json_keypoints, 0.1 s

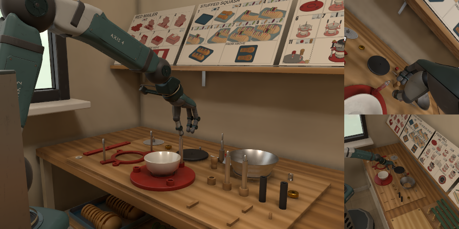R 460 -368 157, 6 -6 -100, 72 -69 8, 26, tips 15 26 124, 24 67 125, 6 68 125. Base. Camera -472 -366 382, 98 4 -18, 4 -100 0
{"arm": {"points": [452.7, -361.1, 276.9, 443.3, -352.2, 155.4, 476.1, -384.0, 159.2], "thumb": [15.2, 26.4, 124.2], "index": [24.0, 67.0, 125.4], "middle": [6.0, 67.6, 125.5]}, "base": [0.0, 0.0, 0.000]}

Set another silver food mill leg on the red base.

{"arm": {"points": [413.2, -399.5, 276.9, 404.6, -389.3, 155.3, 434.3, -424.9, 159.2], "thumb": [15.2, 25.8, 124.2], "index": [24.0, 67.1, 125.4], "middle": [6.0, 67.7, 125.5]}}
